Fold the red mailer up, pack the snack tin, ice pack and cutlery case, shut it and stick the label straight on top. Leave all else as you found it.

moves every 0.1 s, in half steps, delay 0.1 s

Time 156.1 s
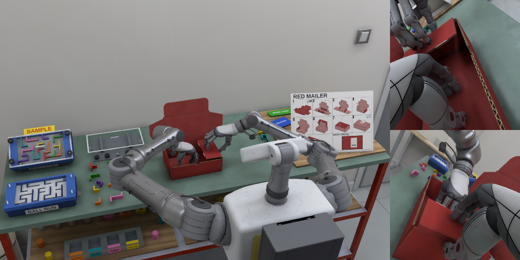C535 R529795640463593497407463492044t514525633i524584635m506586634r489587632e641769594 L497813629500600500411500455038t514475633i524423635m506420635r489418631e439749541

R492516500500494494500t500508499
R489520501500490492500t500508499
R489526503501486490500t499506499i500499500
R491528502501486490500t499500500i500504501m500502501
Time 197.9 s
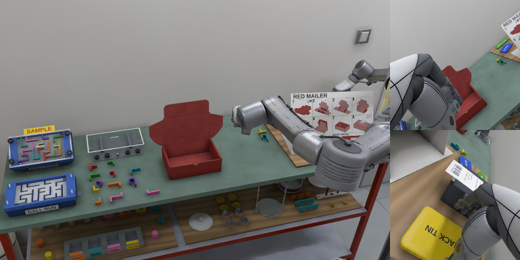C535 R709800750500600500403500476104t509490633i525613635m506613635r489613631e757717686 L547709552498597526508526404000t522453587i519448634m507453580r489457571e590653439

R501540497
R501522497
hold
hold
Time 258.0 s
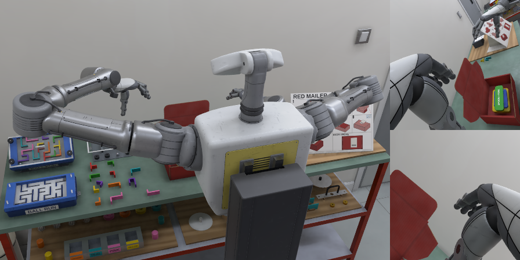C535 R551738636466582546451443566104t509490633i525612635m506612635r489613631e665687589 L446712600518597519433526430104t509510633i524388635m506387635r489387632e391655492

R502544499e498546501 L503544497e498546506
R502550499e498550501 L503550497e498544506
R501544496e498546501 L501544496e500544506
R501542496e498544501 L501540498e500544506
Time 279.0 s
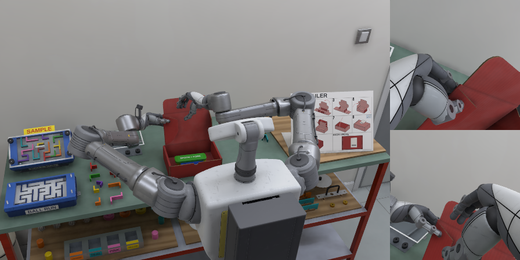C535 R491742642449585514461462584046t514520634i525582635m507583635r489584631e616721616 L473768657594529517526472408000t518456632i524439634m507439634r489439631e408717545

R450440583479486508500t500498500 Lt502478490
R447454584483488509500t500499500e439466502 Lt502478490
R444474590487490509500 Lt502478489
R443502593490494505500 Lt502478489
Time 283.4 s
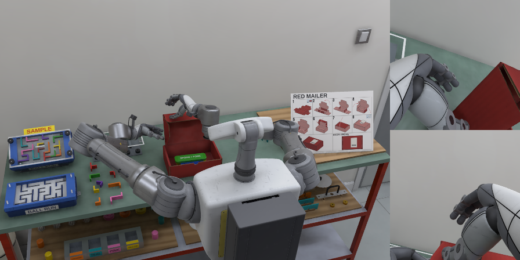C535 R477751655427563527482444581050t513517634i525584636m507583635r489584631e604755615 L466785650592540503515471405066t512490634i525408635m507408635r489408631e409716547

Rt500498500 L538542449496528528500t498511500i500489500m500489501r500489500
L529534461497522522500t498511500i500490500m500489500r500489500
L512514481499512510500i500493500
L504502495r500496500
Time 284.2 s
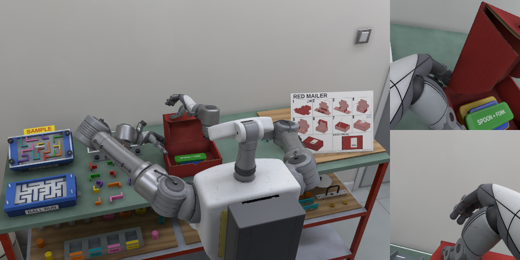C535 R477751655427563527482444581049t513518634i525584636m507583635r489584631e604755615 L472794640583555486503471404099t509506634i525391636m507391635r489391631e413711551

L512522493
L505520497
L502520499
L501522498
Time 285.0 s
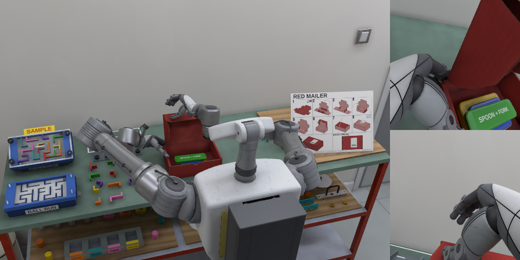C535 R477751655427563527482444581049t513518634i525584636m507583635r489584631e604755615 L474799640583554484503468405103t509510633i525391636m507391635r489391631e414714553

Rt499496500 Lt501494501
Rt500497500i500499500m500499500r500499500 Lt501493502
R506510479t500502500i500498500e509502498 Lt501492502
R514516448t500507499i500496499m500498499r500498500 Lt501492502
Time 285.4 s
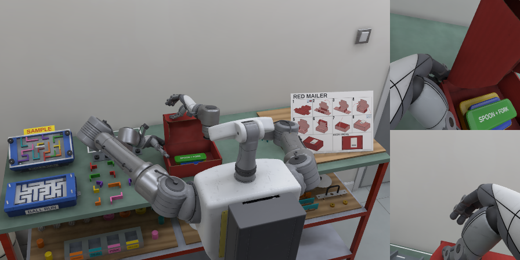C535 R477751655427563527482444581048t513519634i525584636m507583635r489584631e604755615 L474799640583554484503467406103t509510632i525391636m507391635r489391631e415714554

R519522431501500498500t501511499i500493499m500496499 Lt501491502
R517530430499498498500t499497501i500499500m500499500 Lt501490502
R516538434497496497500e513524491
R513546437495496496500t498487502i500502501m500500501r500499500e513522491 Lt501490503
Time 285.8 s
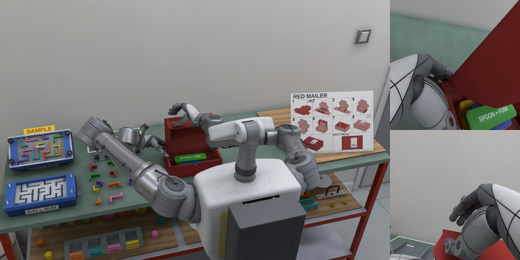C535 R481756640427563527481445581034t515530633i525579635m507580635r489582631e607759613 L474799639583554484503467406102t509509633i525391636m507391635r489391631e415714554

R510550445494496494500t498488501 Lt502489503
R511554451494496494500t498490501i500499500r500498500
R510554459m500498500 Lt502489502
R507546471497498497500 Lt502488502
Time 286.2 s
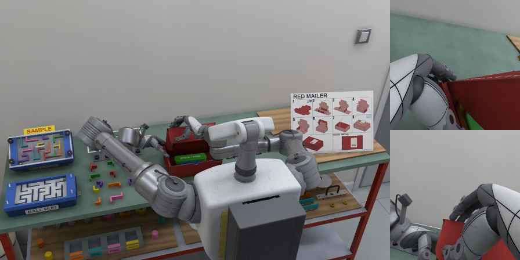C535 R483766628429567522477448583046t513518634i525581636m507581636r489581631e610765611 L474799639583554484503467406101t509509633i525391636m507391635r489391631e415714554

R505542476497496497500t500502500r500498500e507518492
R504542478497498497500t501512498i500494499m500497499r500495500
R506542481500500500500t502520496i499491498m500495498r500498500 Lt502487503
R505544483503502503500t501516498i499493499m500496499 Lt502486503
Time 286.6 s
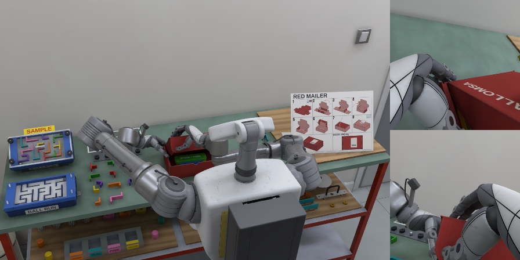C535 R484774623429568520475450583042t514520634i525577635m507579635r489580632e611770609 L474799639583554484503467406101t509509633i525391636m507391635r489391631e415714554

R506548487503504503500t500502500i500501500m500499500r499500500
R505550491503506503500t499493501i500503501m500501501r500499500e503542478
R504550495504504501500i501504501m500501501e502536480 Lt502486503
R502550494502502501500t499496501i500503501m500502501r500499500e504532480
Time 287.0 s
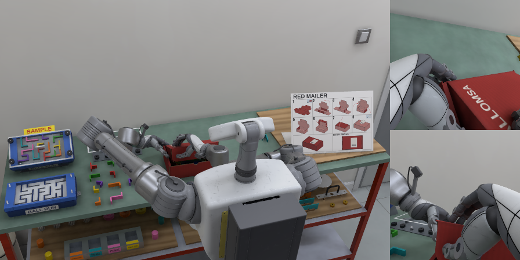C535 R485783620428565524479447582041t514520634i524577635m507578635r489580632e612779604 L474798639583554484503467406100t509508633i525391636m507391635r489391631e415714554

R503536497t500499500r500501500
R502518501t500501500i500503500m500503500r500501500 Lt502485502
R501508502500502500500t500499500i500505500m500505500r499504500
hold
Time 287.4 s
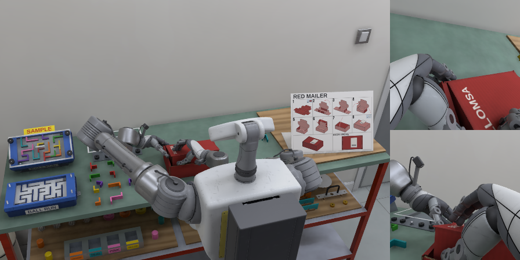C535 R486788619428565524479446582051t512513634i525580636m507581636r490582632e612784602 L474798639583554484503467406100t509508633i525391636m507391635r489391631e415714554

Rr499503500 Lt502485502
Rr500501500 Lt502484503
R502502499497496497500i500501500m500501500
R506500487488488490500t500501500
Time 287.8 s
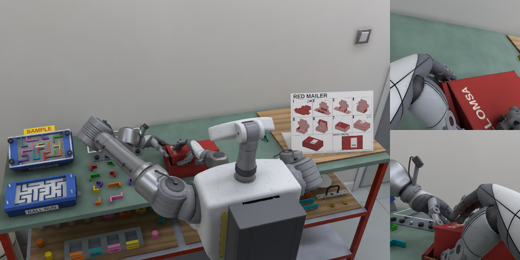C535 R486788619428565524479447582055t512512635i525583636m507584636r489585632e612784601 L474798639583554484503467406101t509508633i525391636m507391635r489391631e415714554

R510500480480484483500t500499499i500504500m500503500r500503500 Lt502483503
R513506479477482480500t500500499
R512510483475480480500t500499500i500504500m500503500r500500499e520432529 L496510499t503482503
R510512486475480480500t500501500e518426530 L487496502
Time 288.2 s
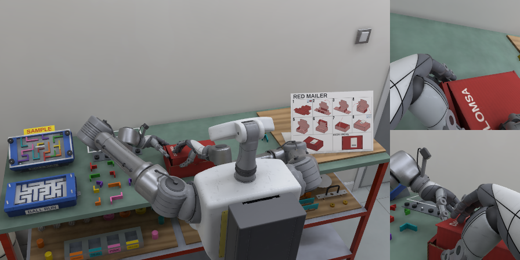C535 R488789614435576505464463585058t512512634i525587636m507587636r489593632e615776606 L474798639583554483503467406101t509508633i525391636m507391635r489391631e415714554

R509516490477480480500m499501499r499496499 L474474511
R507522492478482483500t500501500r499495500 L465450519508498500500
R507518492483486487500r499495500 L463432512t500502500
R506508494492494493500 L461428497t498512498
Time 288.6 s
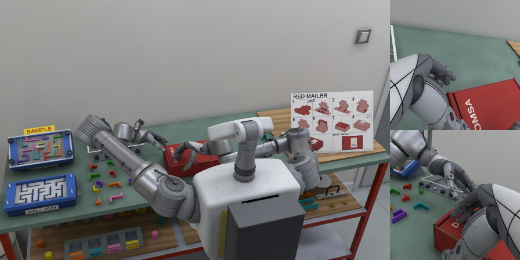C535 R489793612446583484448482583059t512513634i525588636m506588635r489591630e618762611 L468791642583555486504470405084t512491636i525391636m507391635r489391631e414711552

Rr498494501 L463434476t498514498
R501508496r498491501 L465452450
Rr498490501 L473468446
Rr498489501 L486484469
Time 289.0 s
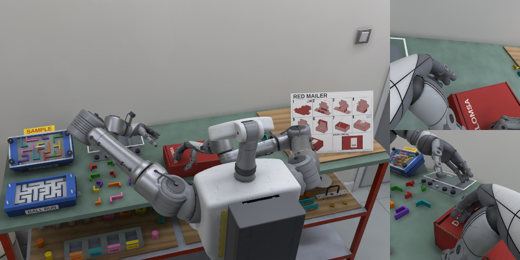C535 R490793611448583482446484583059t512513634i525588636m506588635r490594631e619759612 L460779635583555487504471404098t509506634i525391636m507391635r489391631e411701544

Rr498488500
Rr498488500
Rr498488500 L504500499
R503490497495500496500r498487500 L503500497
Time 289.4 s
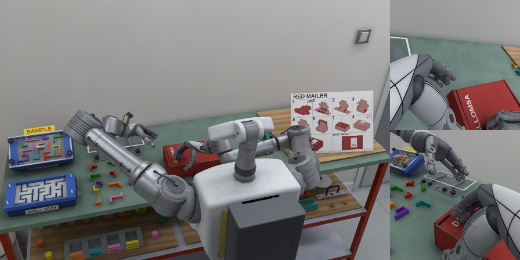C535 R490793611447583482446484583059t512513634i525588636m506588635r489592631e619759612 L459778633583555487504471404099t509506634i525391636m507391635r489391631e409699541

R507450496496498493500
R515422498498494487500r500497500e502396521
R526432497501488477500r501506500e501372519
R534454498502482471500r501508500e503374511
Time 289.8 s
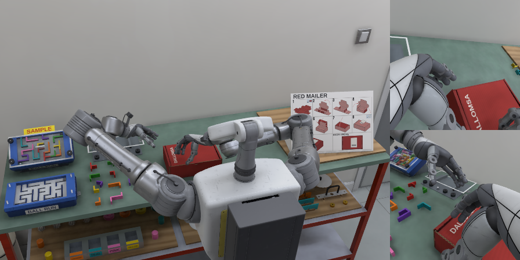C535 R493783611455587479442489581059t512513634i525588636m506588635r488581631e619747615 L459778633583555487504471404099t509506634i525391636m507391635r489391631e409699540

R536470498503480470500r501506500
R536476498502480467500
R536476498502482467500
R536478498502482467500r500501500
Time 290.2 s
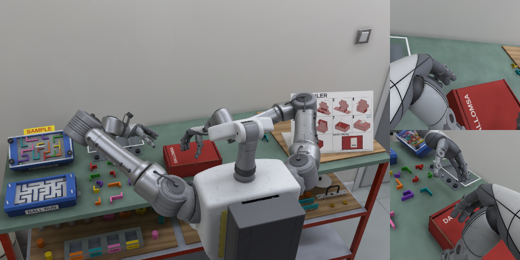C535 R501777611479595476430503571059t512513634i525588636m506589635r489589632e619722615 L459778633583555486504471404099t509506634i525391636m507391635r489391631e409699540

R535478496504480468500
R535480496504480468500
R534480498504482468500
R534480498502482467500
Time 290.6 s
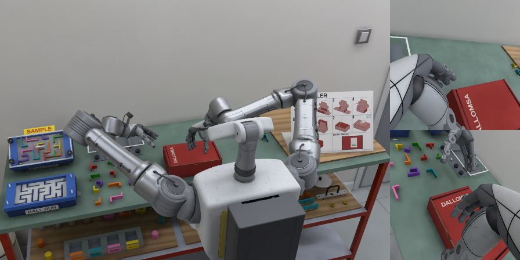C535 R510773610506597477423519561059t512513634i525588636m506589635r489589631e616706613 L459778633583555487504471404099t509506634i525391636m507391635r489391631e409699540

R535480496502480467500
R528484496502484473500
R515492498502492486500
hold
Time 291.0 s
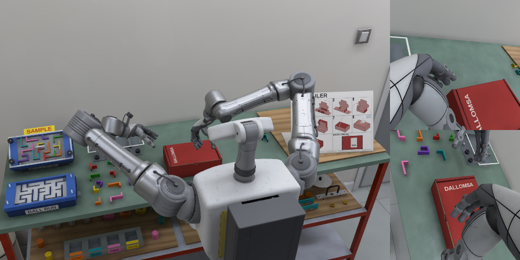C535 R517769610529594480422535552059t512513634i525588636m506589635r489589631e611696611 L459778633583555487504471404099t509506634i525391636m507391635r489391631e409699540

hold
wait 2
R503500497
R505500497
hold
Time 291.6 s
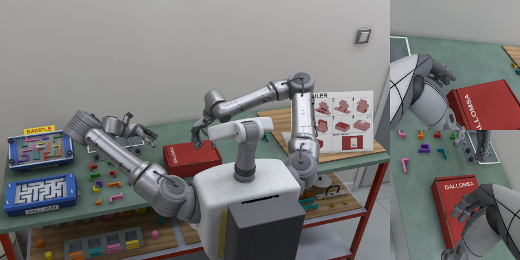C535 R517769610529594480422535552059t512513634i525588636m506589635r489589631e610696611 L459778633583555487504471404099t509506634i525391636m507391635r489391631e409699540

hold
hold
Lm500501500
Lt500501500i498499500m499513500r499506500
Lt500502499i495498499m498541486r498533495
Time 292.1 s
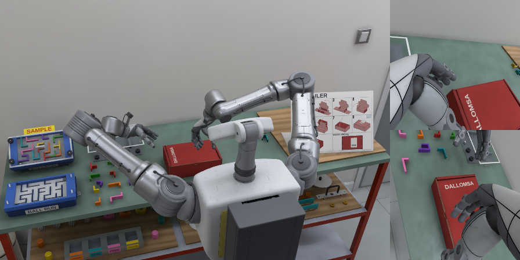C535 R517769610529594480422535552059t512513634i525588636m506589635r489589631e611696611 L459778633583555487504471404099t509506634i525391636m507392635r489391631e409699540

Lt500503499i493497499m499556461r499558473
Lt500503499i494497499m501543452r501555447
Lm501520464r503531451
hold
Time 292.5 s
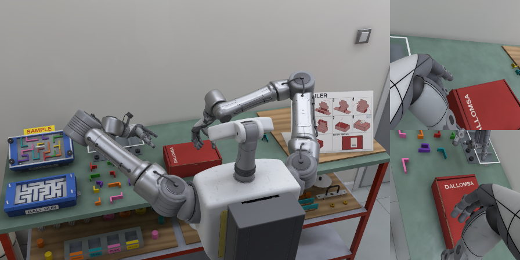C535 R517769610529594480422535552059t512513634i525588636m506589635r489589631e611696611 L459778633583555487504471404075t509509633i517387634m506450592r489455592e409699540

Lm501502493r500501492
Lm501500495r500500494
Lr500499495 B501498498
B506492489
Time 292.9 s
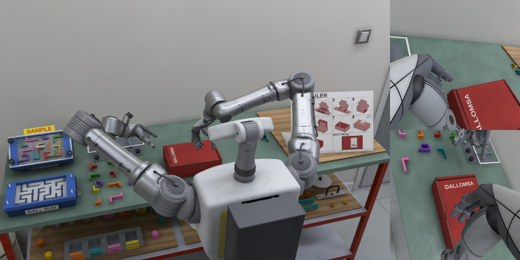C535 R517769610529594480422535552059t512513634i525588636m506589635r489589631e611696611 L459778633583555487504471404073t509510633i517388635m507453581r489457573e409699540

B512483476
B519474463
B524465451
B528458442
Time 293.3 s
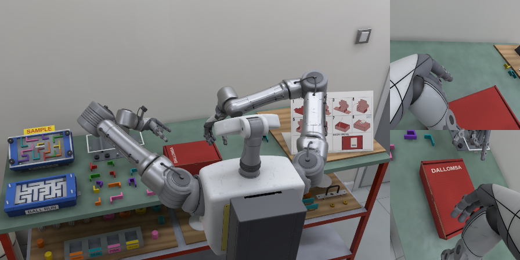C535 R535769620528594478427535558059t512513634i525588636m506589635r489589631e625696613 L478778648581554480495471404074t509510633i517388635m507453580r489456571e419699557

B531452435
B534449429
B535447426
B534447426
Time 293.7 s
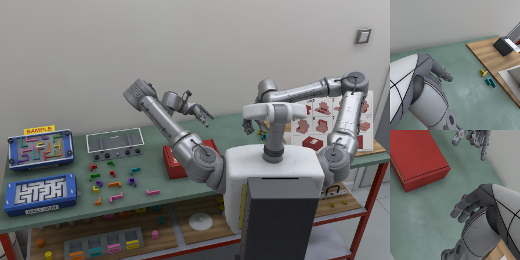C535 R581769639522594473440535572059t512513634i525588636m506589635r489589631e665696613 L531778678575555463476471407074t509510633i517388635m507453580r489456571e452699598

B533449429
B531452434
B528458442
B523465451
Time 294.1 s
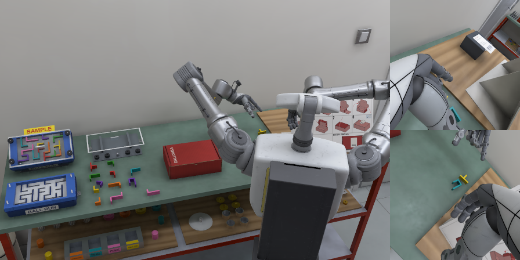C535 R631769648516594469457535583059t512513634i525588636m506589635r489589631e708696604 L591779696566555448457471415074t509510633i517388635m507453580r489456571e497699635

B518474462
B512483475
B506492489
hold
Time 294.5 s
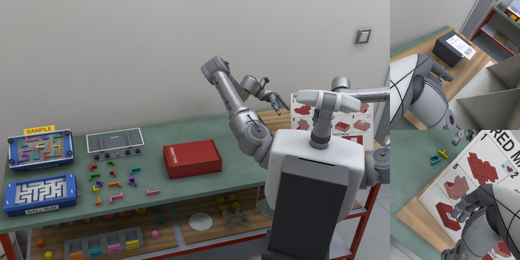C535 R655769648512594467465535587059t512513634i525588636m506589635r489589631e731696595 L621778700560555442449471419074t509510633i517388635m507453580r489456571e525699651

hold
hold
hold
hold
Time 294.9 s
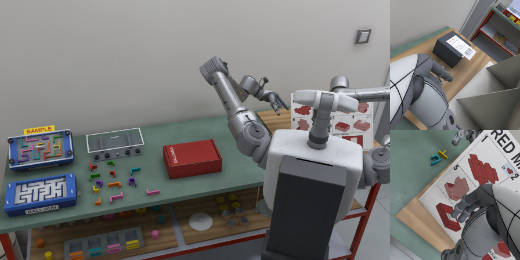C535 R654769648513594467465535587059t512513634i525588636m506589635r489589631e732696595 L619778700560555442449471419074t509510633i517388635m507453580r489456571e526699652

hold
hold
hold
L502500499516504497500t501494501i500503501
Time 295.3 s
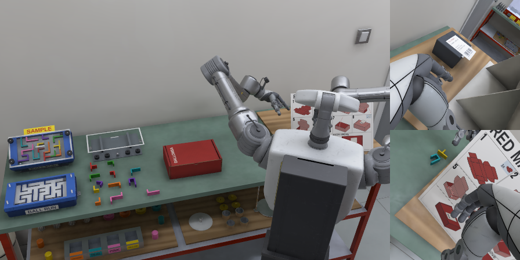C535 R654769648513594467465535587059t512513634i525588636m506589635r489589631e732696595 L619778700560555442449471419074t509510633i517388635m507453580r489456571e526699652

L505502503532508496500t501491501i499507501
L503502503536508495500t502489501i500509501
L504500501536508495500t502489500i500510500
L503502503536508495500t502490500i500510500
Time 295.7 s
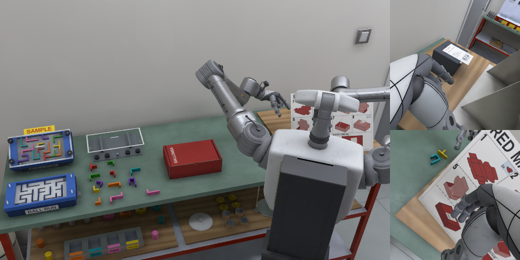C535 R654769648513594467465535587059t512513634i525588636m506589635r489589631e732696595 L620780701559565452444490418059t510500634i516397636m507453580r489456571e521703651

L505502503536508495500t502490500i500510500
L504504501537508492500t502490500i500510500
L504504501537508492500t502489500i500510500
L503504503535508493500t502490500i500510500
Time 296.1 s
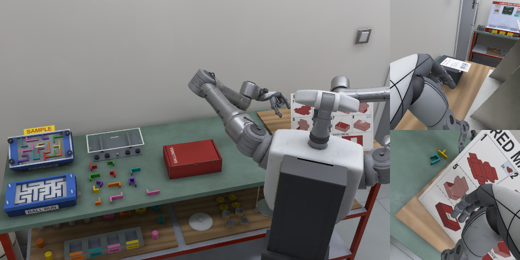C535 R654769648513594467465535587059t512513634i525588636m506589635r489589631e732696595 L621781703560574468438516423040t512487634i516410636m507453580r489456571e513714650

L504504501536510495500t502491500i500511500
L504504501536508495500t501493500i500511499
L505504503535508493500t501493500i500506499
L505506503535510493500t499503500
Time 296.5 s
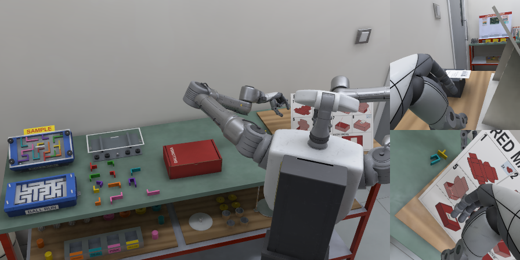C535 R654769648513594467465535587059t512513634i525588636m506589635r489589631e732696595 L622782705561578485435538435022t514476634i516423635m507453580r489456571e507727648

L507508502535508493500t500495499i501509499m500500499r500500499
L509508503535508493500t500501500i500500501m499500500r500500501
L510508505536508495500t500499500i500499500r500500501
L514510504536510495500t501489498i501509498m500500499r500500499
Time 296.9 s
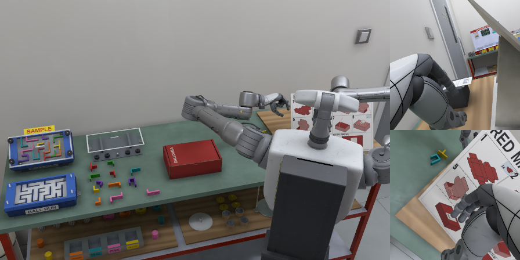C535 R654769648513594467465535587059t512513634i525588636m506589635r489589631e732696595 L623784707564577502433557453018t515474634i517427635m507453580r489456571e504743645

L518512505536510495500t500499500i499500500m500500501r500500499
L528516510534510495500t500498500i500501500
L545522515532512496500t499504501i499494501m500500501r500500501
L571526524518510498500
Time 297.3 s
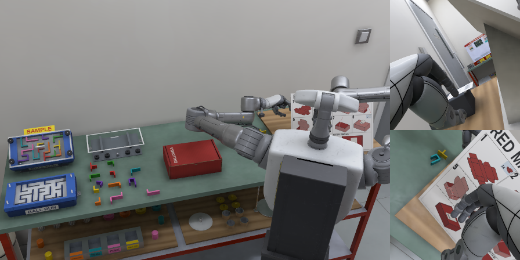C535 R654769648513594467465535587059t512513634i525588636m506589635r489589631e732696595 L628787710567572517432569475015t515471634i517429635m507453580r489456571e507757644

L591528528505506503500
L602522528
L598516523
L560506510
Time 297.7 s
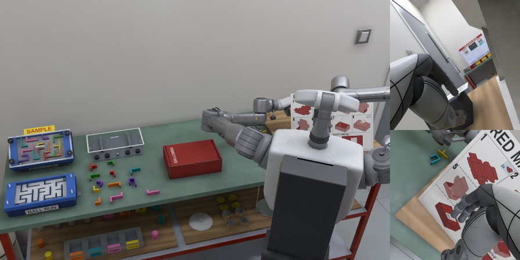C535 R654769648513594467465535587059t512513634i525588636m506589635r489589631e732696595 L648794717567572517431570482017t515472634i517426635m507453580r489456571e525764652

L519498500
hold
hold
hold
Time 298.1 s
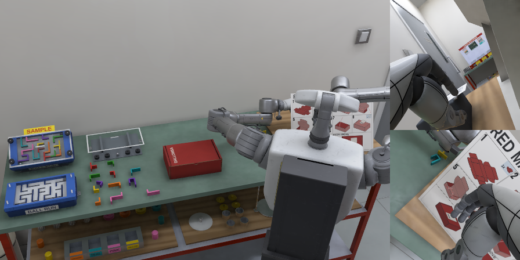C535 R654769648513594467465535587059t512513634i525588636m506589635r489589631e732696595 L652794718567572518431570482017t515472634i517426635m507453580r489456571e533765654

hold
L527498504
L551498509500498500500
L556498509
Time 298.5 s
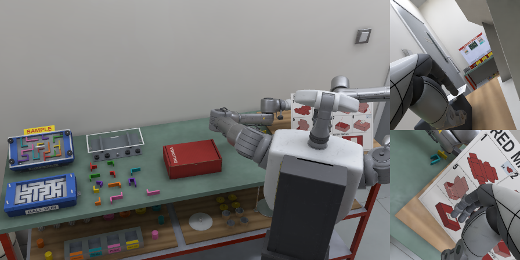C535 R654769648513594467465535587059t512513634i525588636m506589635r489589631e732696595 L656794719567572518431570481017t515472634i517426635m507453580r489456571e535765654

L549498507
L544494507
L538496507
L522498503
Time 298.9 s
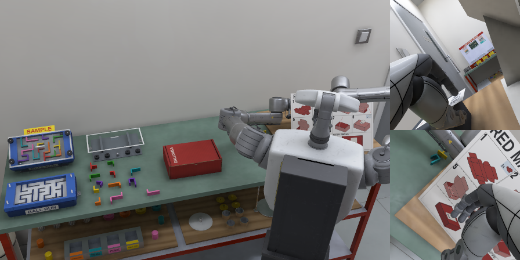C535 R654769648513594467465535587059t512513634i525588636m506589635r489589631e732696595 L667794721567572518431569481017t515472634i517426635m507453580r489456571e546765656

hold
hold
Lt500498500i499501500
Lt501495500i500504500
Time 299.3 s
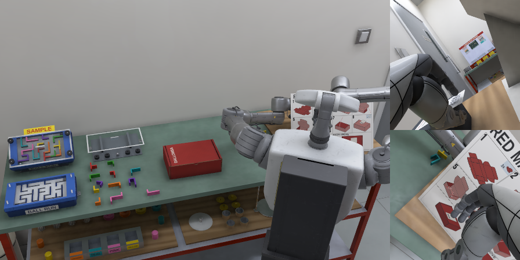C535 R654769648513594467465535587059t512513634i525588636m506589635r489589631e732696595 L669794722567572518431569481017t515472634i517426635m507453580r489456571e549765657

Li500504500
Lt501496500i500504500
Lt500497500i500504500
Lt500497500i500504500
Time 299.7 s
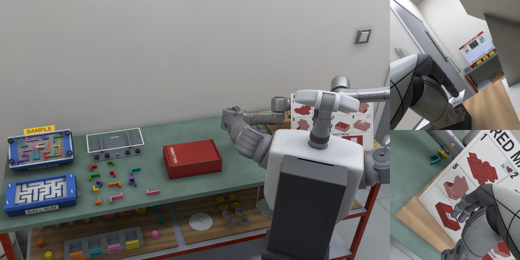C535 R654769648513594467465535587059t512513634i525588636m506589635r489589631e732696595 L669794722567572518431569481010t516467634i517430635m507453580r489456571e549765657

Lt500497500i500505500
Lt500497500i500505500
Lt501497500i501505500
Lt501497500i501505500
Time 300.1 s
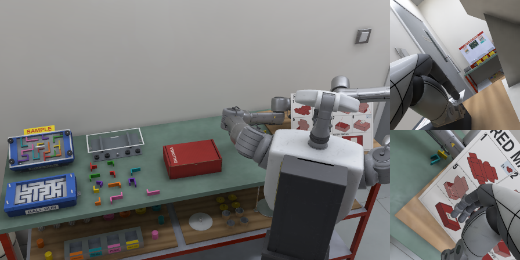C535 R654769648513594467465535587059t512513634i525588636m506589635r489589631e732696595 L669794722567572518431569481003t516464634i517436636m507453580r489456571e549765657

Lt501497500i501505500
Lt500497500
Lt501496500i500500499
L501498497t501496500i500499499
